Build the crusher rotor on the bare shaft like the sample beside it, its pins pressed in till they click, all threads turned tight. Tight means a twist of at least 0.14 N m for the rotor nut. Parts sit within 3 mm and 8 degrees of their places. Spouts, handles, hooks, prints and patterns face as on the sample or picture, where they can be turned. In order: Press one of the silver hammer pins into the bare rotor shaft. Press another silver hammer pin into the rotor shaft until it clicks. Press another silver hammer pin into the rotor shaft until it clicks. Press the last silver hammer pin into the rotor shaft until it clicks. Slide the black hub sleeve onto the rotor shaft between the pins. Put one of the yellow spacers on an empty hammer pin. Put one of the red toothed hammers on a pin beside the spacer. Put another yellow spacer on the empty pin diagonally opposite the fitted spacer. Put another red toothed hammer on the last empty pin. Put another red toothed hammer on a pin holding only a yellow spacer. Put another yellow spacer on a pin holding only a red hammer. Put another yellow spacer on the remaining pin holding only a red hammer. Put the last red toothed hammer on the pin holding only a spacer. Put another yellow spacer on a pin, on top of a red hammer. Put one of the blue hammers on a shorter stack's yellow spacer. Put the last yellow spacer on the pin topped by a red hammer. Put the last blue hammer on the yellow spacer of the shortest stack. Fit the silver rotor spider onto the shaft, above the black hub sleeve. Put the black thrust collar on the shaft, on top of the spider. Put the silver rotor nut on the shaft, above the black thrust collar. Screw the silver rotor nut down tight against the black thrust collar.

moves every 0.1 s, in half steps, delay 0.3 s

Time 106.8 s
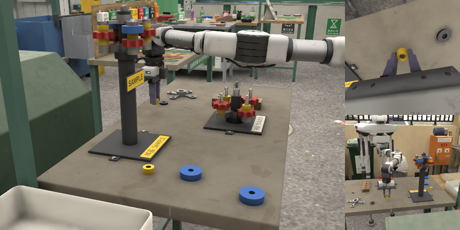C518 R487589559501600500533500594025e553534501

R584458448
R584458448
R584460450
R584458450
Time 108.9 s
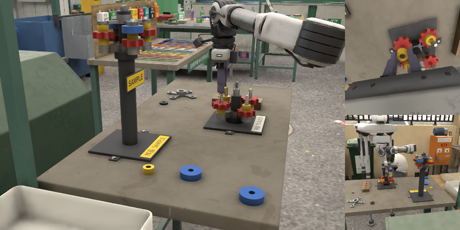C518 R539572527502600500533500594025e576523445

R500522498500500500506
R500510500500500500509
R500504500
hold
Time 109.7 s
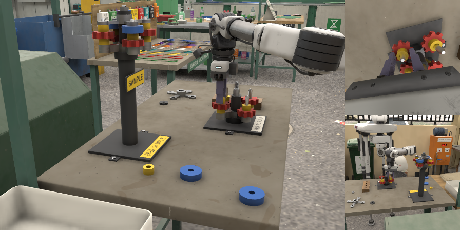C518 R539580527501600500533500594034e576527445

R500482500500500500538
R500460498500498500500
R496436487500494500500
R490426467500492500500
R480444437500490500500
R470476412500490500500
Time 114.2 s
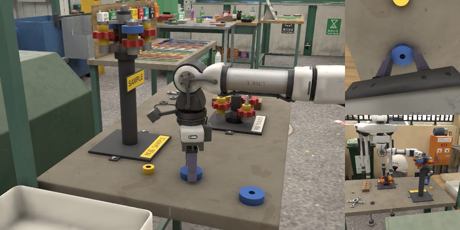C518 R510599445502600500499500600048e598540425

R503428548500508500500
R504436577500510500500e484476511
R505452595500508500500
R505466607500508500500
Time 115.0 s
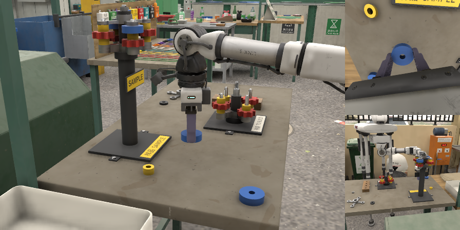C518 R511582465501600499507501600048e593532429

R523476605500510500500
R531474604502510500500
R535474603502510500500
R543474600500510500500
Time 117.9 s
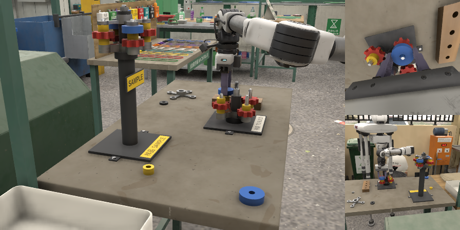C518 R545579545501600500533500594048e567525458

hold
R500482500500500500487
R500462500500498500500
R500436498500492500500
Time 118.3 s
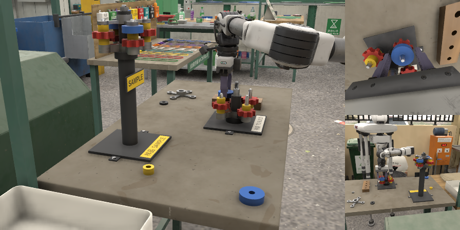C518 R545580545501600500533500594060e567526458

R499418494500488500500
R497414472500486500500
R494426446500486500500
R489458419500486500500
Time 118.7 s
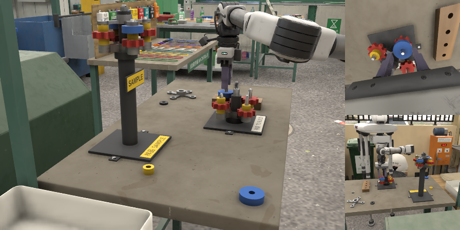C518 R545570545501600500530500595047e567522458

R486492401500484500500
R486514393500484498500e566492427
R484522393500484498500e571490430
R484524393500486500500e566502439
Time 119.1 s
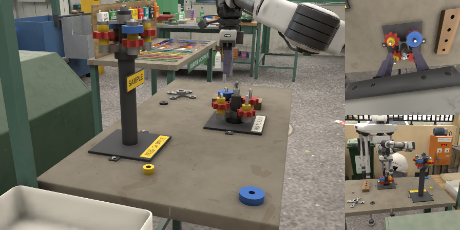C518 R543558533501600500520500598047e573516451

R481526396500486500500e559520444
R475526397498484500500
R469526398498484500500
R460526402498484500500
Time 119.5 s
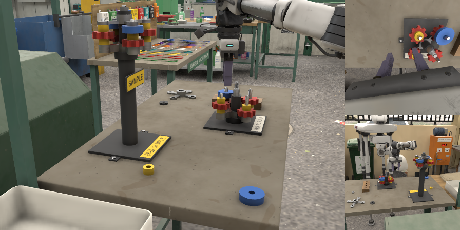C518 R540563510501600501509499600047e587516437

R452526405498486500500
R443528411500486500500
R436528418500484500500
R429526424498484500500
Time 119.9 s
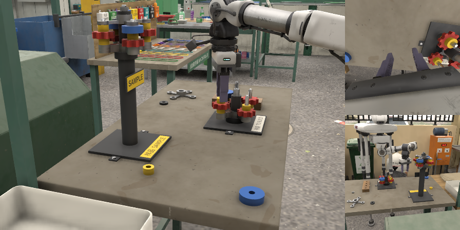C518 R532568490501600500498500600047e597521428

R422526429498484500500
R417526434498486500500
R413526439498486500500
R412524443500484502500
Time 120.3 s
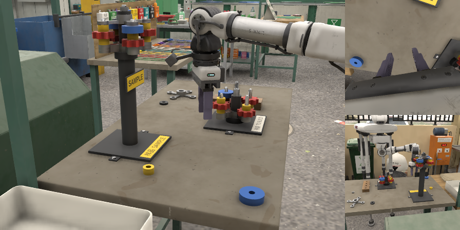C518 R518574473502600500487500599047e597524427

R412526443500484502500
R415532445498484502500
R420540450498486502500
R441546464498488502500
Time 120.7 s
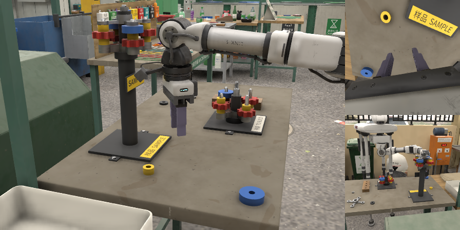C518 R501579459502600501475500597047e588528433

R464548480498492500500
R482530493498496500500
hold
R498500500
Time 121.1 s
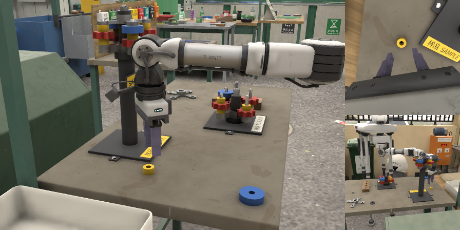C518 R487588450502600500466500594047e577532443

hold
R498502500
R496514501
R496528501
R498538500
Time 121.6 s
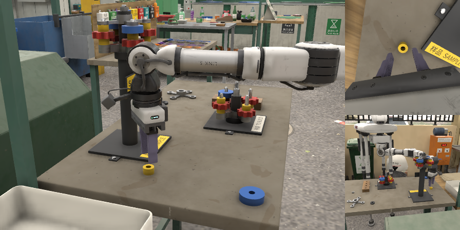C518 R485590449502600500465501594047e575534445

R500540500500500502471
R500530500
R500514500
hold
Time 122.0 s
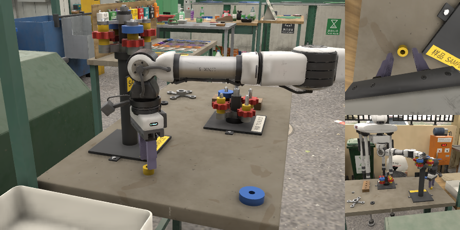C518 R484595449502600500465501594047e574536445

R500500500500498500473
hold
hold
hold
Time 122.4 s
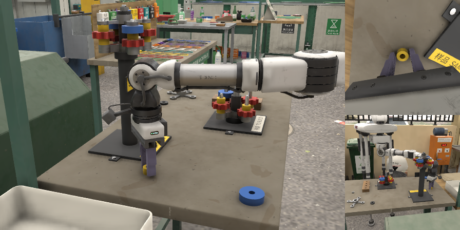C518 R485599449501600500465501594027e575538445

R502484502500502500500
R509466506500506500500
R533450516500510500500
R562448529500512500500
R583454540500516500500
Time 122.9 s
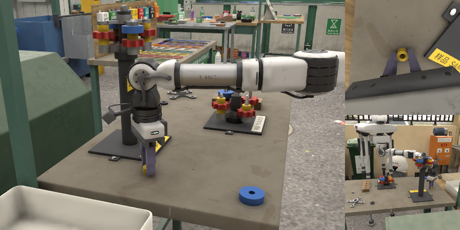C518 R485598450501600500465500594026e575538445

R594464546502516498500
R598472549502516498500
R600476549502518498500
R601476551502518498500
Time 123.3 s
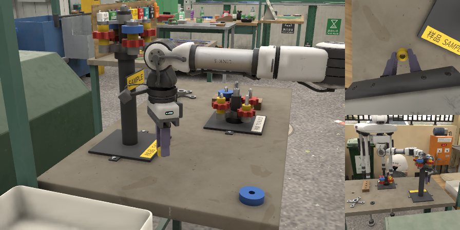C518 R496588455500600499473501596026e584532435

R597474553502516500500
R594474560502516500500
R591474565502518498500
R585476574500518498500
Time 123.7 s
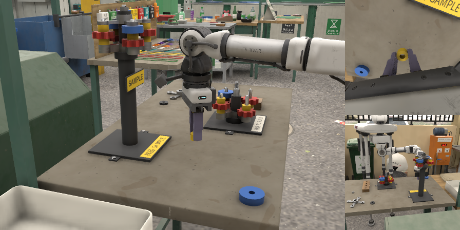C518 R516583465501600499485501599026e598529426

R578474581500516498500
R569474587502516498500
R562474592502518500500
R553474600502518500500
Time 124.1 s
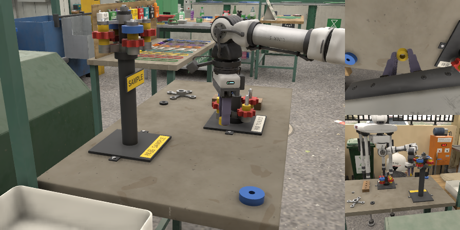C518 R535578478501600499497501600026e606525422

R547476603502516500500
R540476605502516498500
R536476607502516500500
R536476607502518500500
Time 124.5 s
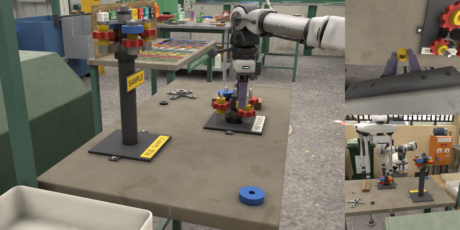C518 R549572496501600500510500600026e603521425

R536478605502518500500
R535486603500516500500
R532500596500514500500
R523518569502512500500
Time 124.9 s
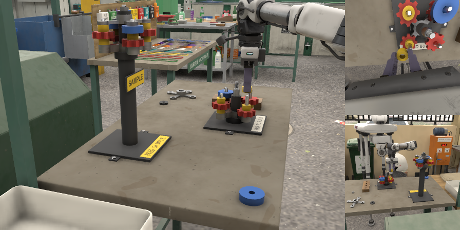C518 R557567518501600500521500598026e590516434

R511530537502508500500
R505524513
R501510504500502500500
hold
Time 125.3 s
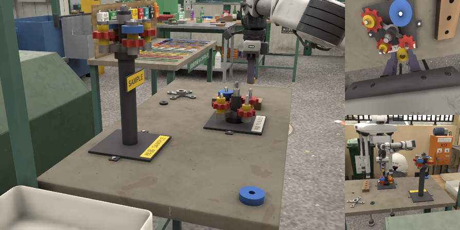C518 R564567537501600499532500595026e577513448

hold
R500508500
R500518500
R500526500
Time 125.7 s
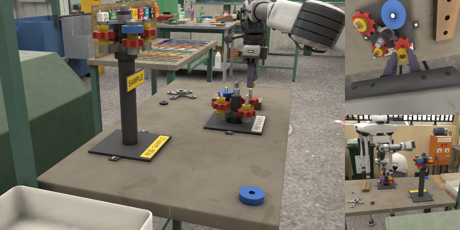C518 R564570539501600500534500594026e576514449

R500530500
R500532500
R500530500500500500510
R500520500500500500506
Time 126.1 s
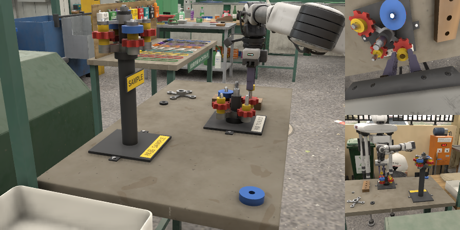C518 R564573539501600500534500594026e575516449

R500510500500500500509
R500504500
hold
hold
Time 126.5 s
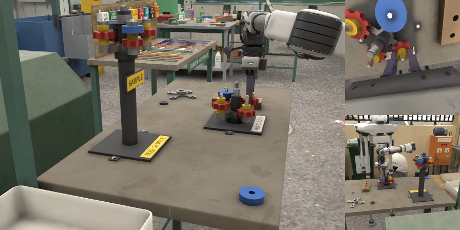C518 R564579539501600500533500594026e574518449

hold
hold
R500482500500498500537
R500460498
R499436486500494500500
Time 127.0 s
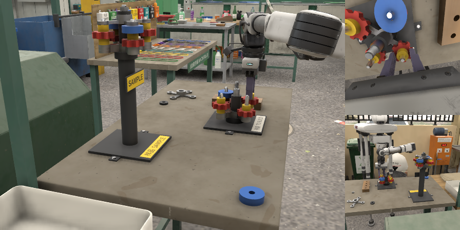C518 R564580539501600500534500594035e574519449

R494424469500490500500
R488440437500488500500
R483468410500488500500
R480496394500488500500
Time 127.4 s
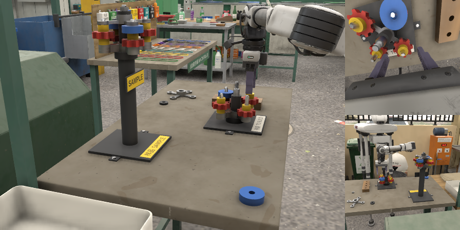C518 R564572538501600500532500595072e576515448

R480514390500488498500
R480522390498488498500
R478524390498488500500
R478524390498488500500
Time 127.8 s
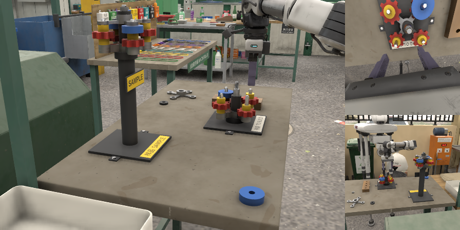C518 R561564521501600500523499597072e589515435

R480524390498488500500e576522460
R480522390498486500500
R480522390498486500500
R480522392500488500500
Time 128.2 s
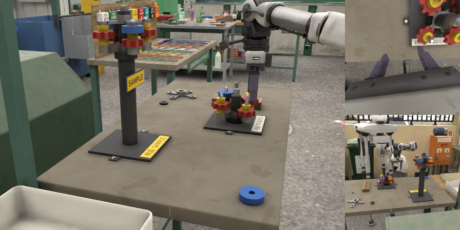C518 R556569499501600500515500599072e605523423

R480524392500488500500
R480522390498488500500
R480522390498488500500
R480522392498488500500
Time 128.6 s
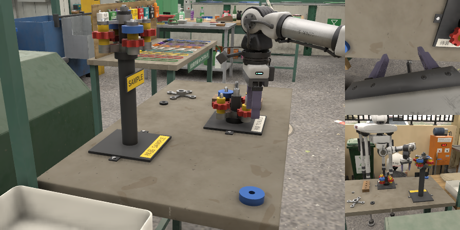C518 R552574476502600500505500600072e619528417

R478524392498486500500
R478524392500486500500
R480524392500488500500
R481530396498488500500
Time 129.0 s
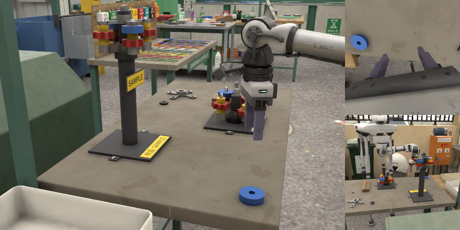C518 R547578453501600500497500600072e628532415

R482538404498488500500
R485546428498490500500
R490546455498492500500
R494530481
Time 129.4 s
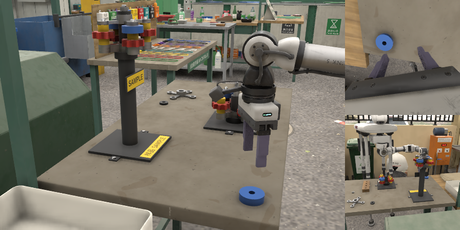C518 R543584431502600500487500599072e631534414

hold
hold
R500500502
hold
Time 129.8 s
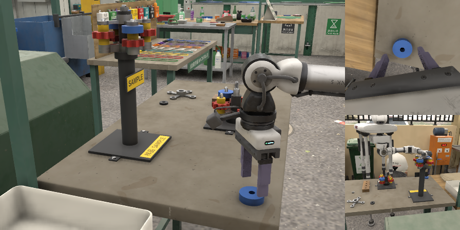C518 R540592419502600500482501598072e630538414

hold
R498510500
R498522500
R498530500
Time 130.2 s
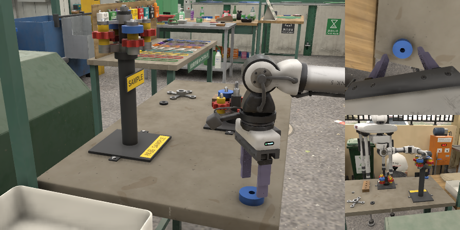C518 R540593420502600499482501598072e630538414

R500528500500500500471
R500520500
R500512498
hold
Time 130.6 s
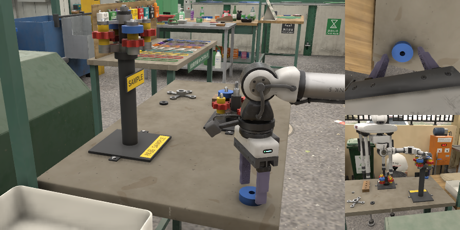C518 R540597420502600500482501598072e630540414

R500502500
R500500502500500500481
R500500500
R500500500
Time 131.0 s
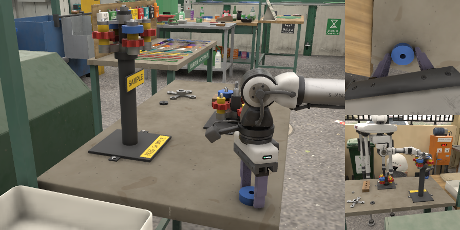C518 R540599419502600499482501598052e630541414

hold
R500500500500500500490
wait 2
R501482504500502500500
R502464512500504500500
R507448535500508500500
R510442565502512500500
R514448589500514500500
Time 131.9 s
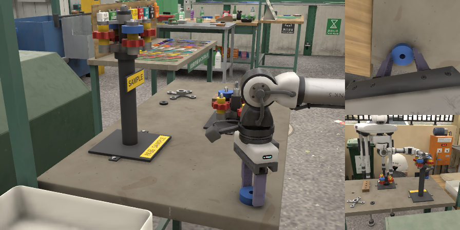C518 R540598420502600500482501598048e630541414

R516458601500514500500
R518466607502514500500e488490502
R516468609502516500500e478494504
R516468609502516500500e474488505
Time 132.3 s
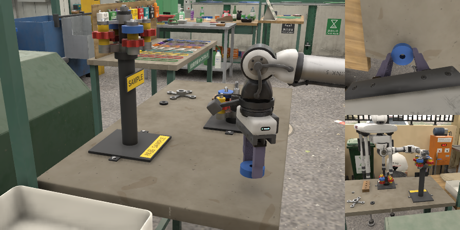C518 R542588432501600499490501599048e630535414

R518468609500516500500
R518468609500514500500
R518470609502514500500
R518470609502516500500
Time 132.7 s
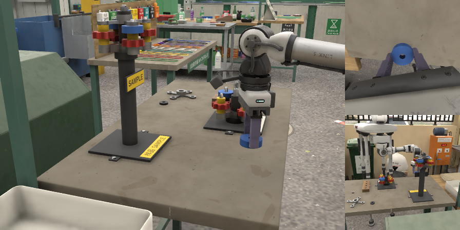C518 R546581454501600500501500600048e627533415

R518468609502516500500
R516468609502516500500
R516468609502514500500
R518470611500514500500
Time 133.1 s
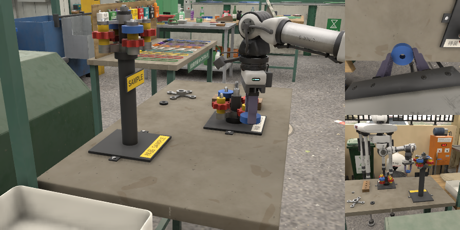C518 R550575476501600500512500599048e617528417

R518472609500516500500
R518480607502516500500
R516492599502514500500
R513512569502510500500
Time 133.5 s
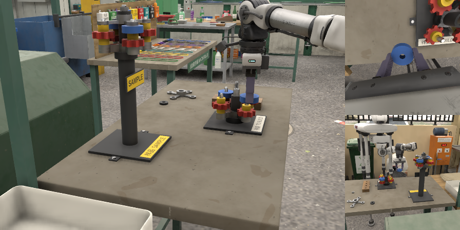C518 R554569499501600499522500598048e603522424

R507528537500508500500
R501522514
R499508504
R500500500
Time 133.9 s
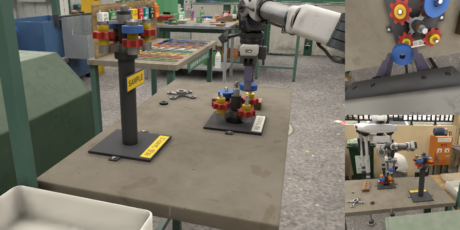C518 R558567518502600499532500595048e589519434

hold
hold
hold
hold
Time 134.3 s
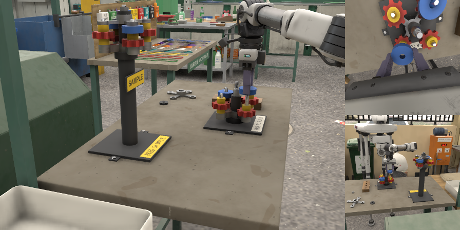C518 R558570520502600499533500594048e587520435

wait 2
R500506500
R498516500
R498524502
R498528502
R500532500
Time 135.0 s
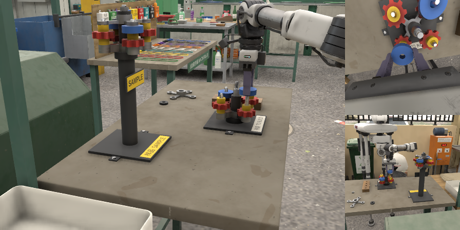C518 R558571520501600499533500594048e587520435

R500534500500500500510
R500522500
R500510500500500500512
hold
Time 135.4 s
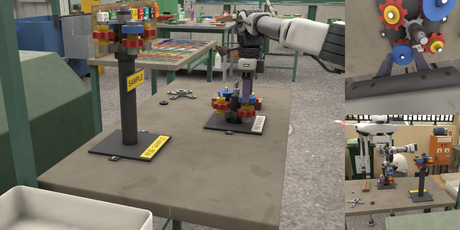C518 R558578520502600499533500594048e586523435

hold
hold
R500482500
R500460500500498500500
R498430502500492500500
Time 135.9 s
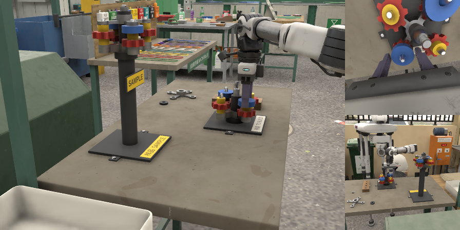C518 R558580520502600499533500594060e586525435

R498412509502490500500
R486414533500488500500
R470434558500488500500
R459470585500488500500
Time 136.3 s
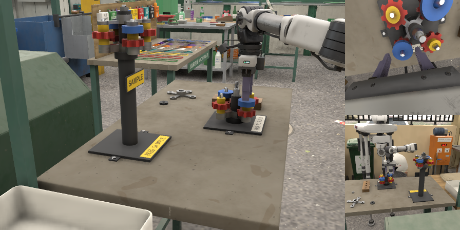C518 R557572520502600500531500595060e587521435

R453502596500488500500
R449522601500486500500e435488591
R447528601500486500500e442494592
R447530601500486502500
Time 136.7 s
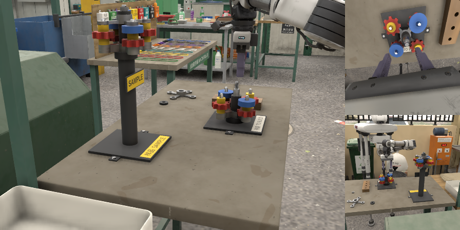C518 R552559531502600500523500597060e579512446

R449530601500488502500
R449530599502488502500
R449530599502486502500
R447532599500486502500
